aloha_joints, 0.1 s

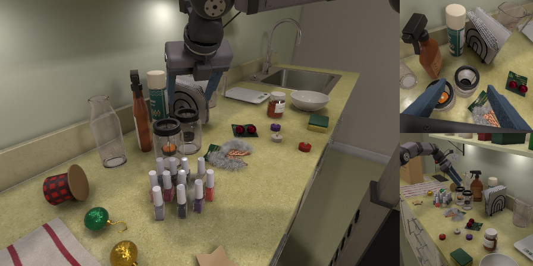R joints 58 58 41 -37 72 -99, 260 -615 201, -39 -47 -79, -77 64 0, 89. Torso joints 891. Camera 682 -297 388, -72 -49 -49, -56 83 -1
[1.011, 1.005, 0.709, -0.652, 1.260, -1.735, 0.70, 0.891]

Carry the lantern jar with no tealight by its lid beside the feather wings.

[1.045, 0.994, 0.789, -0.661, 1.162, -1.742, 0.70, 0.891]
